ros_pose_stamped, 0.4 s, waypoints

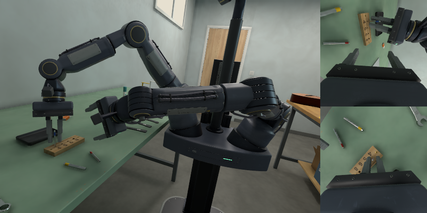R 472 -518 41, 24 23 -94, 67 -74 -1, 15. L 418 -411 99, -24 -82 -52, -20 -48 85, 88. Camera 886 -66 331, -93 -25 -26, -28 95 11
right_pose: {position: {x: 0.4717, y: -0.5184, z: 0.0410}, orientation: {x: -0.919, y: -0.356, z: -0.158, w: 0.064}}
right_gripper: {position: 0.0153}
left_pose: {position: {x: 0.4181, y: -0.4109, z: 0.0987}, orientation: {x: 0.859, y: -0.147, z: -0.056, w: 0.487}}
left_gripper: {position: 0.0879}

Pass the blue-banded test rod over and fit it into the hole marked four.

right_pose: {position: {x: 0.4711, y: -0.5184, z: 0.0458}, orientation: {x: -0.918, y: -0.357, z: -0.160, w: 0.061}}
right_gripper: {position: 0.0209}
left_pose: {position: {x: 0.4181, y: -0.4108, z: 0.0989}, orientation: {x: 0.859, y: -0.147, z: -0.056, w: 0.487}}
